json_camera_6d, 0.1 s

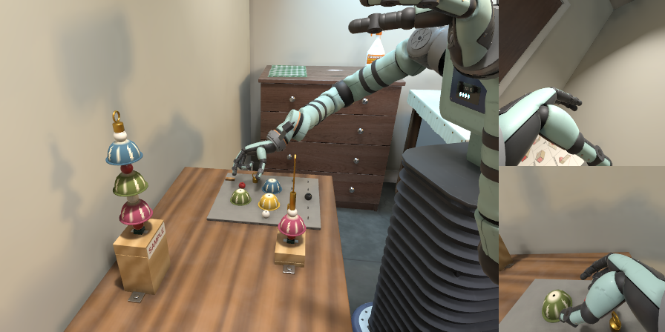R -8 21 896, -27 89 -36, -93 -15 32, 36, tips 12 6 104, 12 73 105, 6 37 63. L 98 -132 277, -98 -8 18, 19 -11 98, 81, tips 13 10 103, 18 -89 104, 3 -90 105. Base. Camera 483, -1 -89 -45
{"right": {"position": [-0.008, 0.021, 0.896], "rotation": [-0.235, -0.427, -0.873, -0.934, -0.150, 0.325], "gripper": 0.036, "thumb": [0.012, 0.006, 0.104], "index": [0.012, 0.073, 0.105], "middle": [0.006, 0.037, 0.063]}, "left": {"position": [0.098, -0.132, 0.277], "rotation": [0.063, -0.990, -0.124, 0.192, -0.110, 0.975], "gripper": 0.081, "thumb": [0.013, 0.010, 0.103], "index": [0.018, -0.089, 0.104], "middle": [0.003, -0.090, 0.105]}, "base": [0.000, 0.000, 0.000]}

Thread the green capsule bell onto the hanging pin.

{"right": {"position": [-0.008, 0.022, 0.896], "rotation": [-0.237, -0.426, -0.873, -0.933, -0.150, 0.327], "gripper": 0.036, "thumb": [0.012, 0.006, 0.104], "index": [0.012, 0.073, 0.106], "middle": [0.006, 0.037, 0.063]}, "left": {"position": [0.098, -0.132, 0.277], "rotation": [0.063, -0.990, -0.124, 0.192, -0.110, 0.975], "gripper": 0.081, "thumb": [0.013, 0.010, 0.103], "index": [0.018, -0.089, 0.104], "middle": [0.003, -0.089, 0.105]}, "base": [0.000, 0.000, 0.000]}
